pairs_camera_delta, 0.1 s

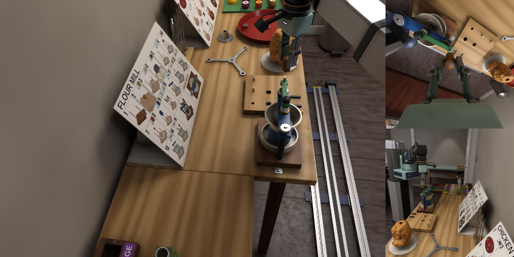R 262 -194 795, 10 68 73, -35 -66 66, 27. Camera 779, -11 -64 -76

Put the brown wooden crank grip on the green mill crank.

position x=+1 y=+6 z=+7 grip=-9
